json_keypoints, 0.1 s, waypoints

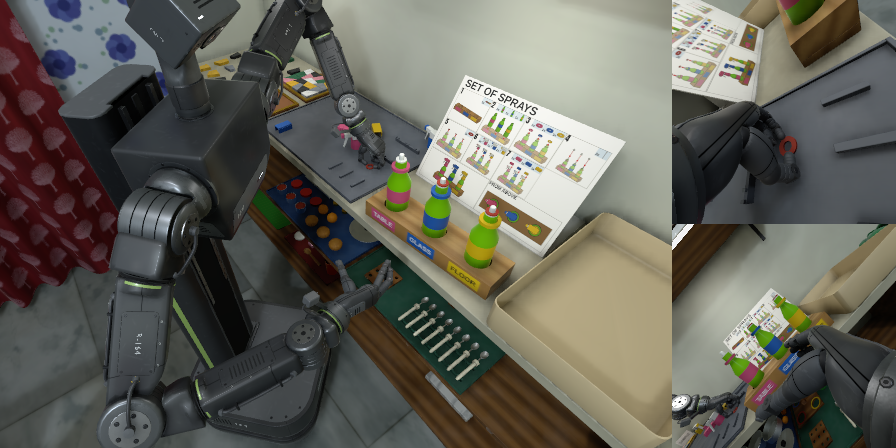R 375 -72 931, -14 99 0, 99 14 0, 81, tips 13 -10 103, 18 89 104, 3 90 105, -11 90 102, -24 88 86. L 326 395 827, -4 1 -100, -94 33 4, 11, tips 14 -21 91, 15 -53 92, 5 -37 63, -8 -34 56, -18 -33 50. Base. Camera 449 -578 1569, -17 68 -71, 98 20 -4
{"right": {"points": [391.9, -190.5, 931.2, 325.1, -78.8, 931.4, 424.7, -64.6, 931.3], "thumb": [12.6, -10.4, 103.3], "index": [17.7, 89.0, 104.3], "middle": [3.3, 89.6, 105.3], "ring": [-10.5, 89.9, 102.2], "little": [-23.6, 87.9, 85.7]}, "left": {"points": [331.0, 393.9, 946.7, 311.1, 400.4, 827.5, 340.8, 390.1, 826.1], "thumb": [14.0, -20.8, 91.2], "index": [14.6, -53.2, 91.9], "middle": [5.4, -36.6, 62.7], "ring": [-8.5, -33.7, 55.7], "little": [-18.2, -32.9, 50.4]}, "base": [0.0, 0.0, 0.000]}

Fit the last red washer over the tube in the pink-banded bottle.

{"right": {"points": [392.2, -189.8, 931.4, 324.5, -78.7, 931.6, 424.0, -63.6, 931.7], "thumb": [12.5, -10.3, 103.3], "index": [17.8, 89.0, 104.3]}, "left": {"points": [330.0, 394.1, 948.7, 316.5, 398.5, 829.1, 335.4, 392.0, 828.4], "thumb": [15.1, -25.9, 89.7], "index": [15.8, -49.4, 90.2], "middle": [5.4, -36.6, 60.7], "ring": [-8.5, -33.7, 52.2], "little": [-17.2, -32.9, 48.4]}, "base": [0.2, 1.0, -0.001]}
